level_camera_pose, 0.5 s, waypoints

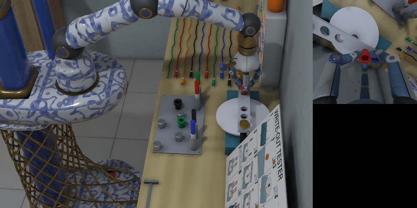R 221 1147 1297, 0 100 0, 12 0 99, 26, tips 0 -20 146, 18 10 146, -19 10 146. Base. Camera 1302, -5 68 73, 100 7 0
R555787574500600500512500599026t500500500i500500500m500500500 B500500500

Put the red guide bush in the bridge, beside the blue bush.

R555790574500600500512500599012t500512495i484492492m515492493
